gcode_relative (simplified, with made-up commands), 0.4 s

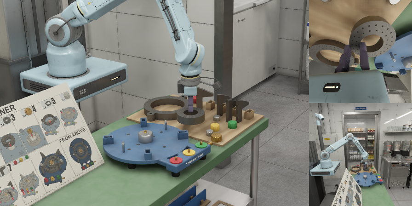R 599 63 77, 0 1 -100, 58 -81 -1, 23. Base. Camera 1540 -1277 746, -59 72 -37, 78 62 -4

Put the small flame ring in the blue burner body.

G91 G1 X-10.6 Y-65.3 Z42.4 A0.0 B0.0 C0.0 S0.0
